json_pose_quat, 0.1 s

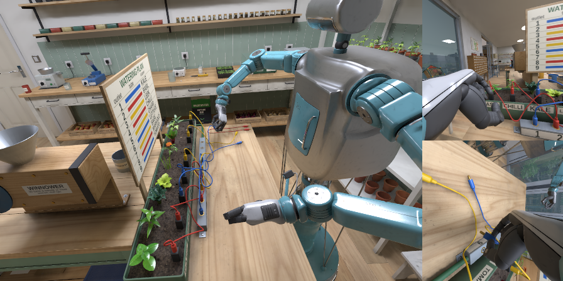R 470 -291 95, 61 0 -80, -35 90 -26, 1, tips 18 35 105, 19 57 108, 7 45 63. L 443 334 171, 63 -43 -65, -76 -50 -41, 12, tips 17 -28 106, 17 -66 108, 6 -44 74. Base. Camera 481 696 652, 1 -84 -54, -100 3 -7
{"right": {"position": [0.470, -0.291, 0.095], "rotation": [0.312, -0.214, 0.923, -0.070], "gripper": 0.001, "thumb": [0.018, 0.035, 0.105], "index": [0.019, 0.057, 0.108], "middle": [0.007, 0.045, 0.063]}, "left": {"position": [0.443, 0.334, 0.171], "rotation": [0.007, 0.758, -0.499, 0.420], "gripper": 0.012, "thumb": [0.017, -0.028, 0.106], "index": [0.017, -0.066, 0.108], "middle": [0.006, -0.044, 0.074]}, "base": [0.000, 0.000, 0.000]}

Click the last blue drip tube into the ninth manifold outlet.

{"right": {"position": [0.489, -0.284, 0.099], "rotation": [0.399, -0.128, 0.905, -0.070], "gripper": 0.000, "thumb": [0.021, 0.058, 0.089], "index": [0.024, 0.035, 0.091]}, "left": {"position": [0.443, 0.334, 0.170], "thumb": [0.017, -0.027, 0.106], "middle": [0.006, -0.044, 0.073]}}
